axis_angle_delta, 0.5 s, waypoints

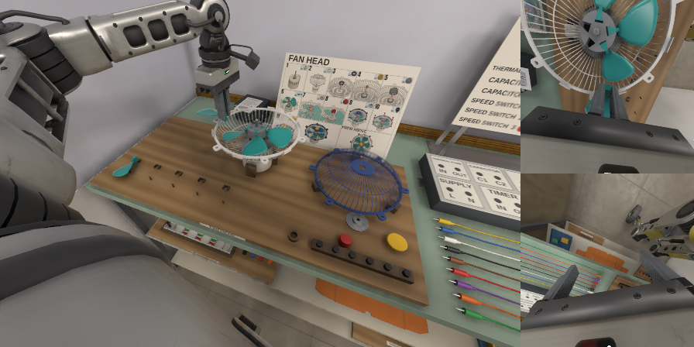R 206 -365 258, 0 0 -100, -76 65 -1, 110. L 460 378 205, 0 0 -100, -99 -10 0, 10. Base. Head 32 47. Camera 108 42 477, 58 36 -73, 53 -85 0

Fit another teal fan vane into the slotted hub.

right position: 0.0 0.0 0.0
left position: 4.7 -6.0 -0.8; rotation: -0.01 -0.01 -1.00 30.1; gripper: 0.0
base: 0.0 0.0 0.0
